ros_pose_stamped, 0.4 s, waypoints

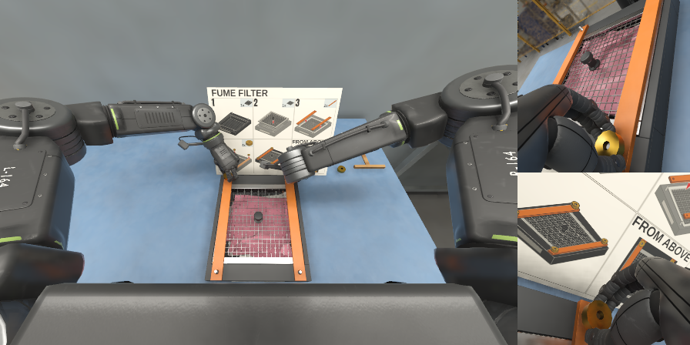R 450 -107 65, -2 3 -100, 92 -39 -3, 20, tips 11 23 104, 19 57 104, 6 55 104, -8 36 47, -18 35 42. L 452 106 67, 1 1 -100, 70 71 1, 21, tips 13 -22 104, 20 -55 105, 5 -56 105, -9 -36 47, -18 -35 43. Base. Head 0 55. Camera 126 -1 553, 57 0 -82, 0 -100 0
right_pose: {position: {x: 0.4505, y: -0.1066, z: 0.0648}, orientation: {x: -0.835, y: -0.550, z: 0.003, w: 0.017}}
right_gripper: {position: 0.0200}
right_thumb: {thumb_x: 0.0109, thumb_y: 0.0231, thumb_z: 0.1038}
right_index: {index_x: 0.0188, index_y: 0.0566, index_z: 0.1044}
right_middle: {middle_x: 0.0056, middle_y: 0.0548, middle_z: 0.1041}
right_ring: {ring_x: -0.0083, ring_y: 0.0358, ring_z: 0.0470}
right_little: {little_x: -0.0182, little_y: 0.0351, little_z: 0.0423}
left_pose: {position: {x: 0.4517, y: 0.1060, z: 0.0669}, orientation: {x: 0.380, y: 0.925, z: 0.004, w: 0.002}}
left_gripper: {position: 0.0208}
left_thumb: {thumb_x: 0.0135, thumb_y: -0.0222, thumb_z: 0.1043}
left_index: {index_x: 0.0197, index_y: -0.0551, index_z: 0.1050}
left_middle: {middle_x: 0.0049, middle_y: -0.0562, middle_z: 0.1049}
left_ring: {ring_x: -0.0089, ring_y: -0.0363, ring_z: 0.0472}
left_little: {little_x: -0.0182, little_y: -0.0348, little_z: 0.0427}
base: {forward: 0.0000, left: 0.0000, turn_left: 0.000}
head: {pan: 0.001, tilt: 0.960}

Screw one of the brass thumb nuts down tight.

right_pose: {position: {x: 0.4501, y: -0.1078, z: 0.0656}, orientation: {x: -0.947, y: -0.323, z: 0.000, w: -0.001}}
right_gripper: {position: 0.0048}
right_thumb: {thumb_x: 0.0168, thumb_y: 0.0502, thumb_z: 0.0928}
right_index: {index_x: 0.0171, index_y: 0.0402, index_z: 0.0988}
right_middle: {middle_x: 0.0055, middle_y: 0.0473, middle_z: 0.1015}
right_ring: {ring_x: -0.0086, ring_y: 0.0356, ring_z: 0.0473}
right_little: {little_x: -0.0178, little_y: 0.0343, little_z: 0.0429}
left_pose: {position: {x: 0.4514, y: 0.1056, z: 0.0665}, orientation: {x: 0.583, y: 0.812, z: -0.001, w: -0.002}}
left_gripper: {position: 0.0058}
left_thumb: {thumb_x: 0.0133, thumb_y: -0.0448, thumb_z: 0.0962}
left_index: {index_x: 0.0188, index_y: -0.0464, index_z: 0.1021}
left_middle: {middle_x: 0.0049, middle_y: -0.0470, middle_z: 0.1007}
left_ring: {ring_x: -0.0091, ring_y: -0.0366, ring_z: 0.0471}
left_little: {little_x: -0.0179, little_y: -0.0348, little_z: 0.0427}
base: {forward: 0.0000, left: 0.0005, turn_left: -0.001}
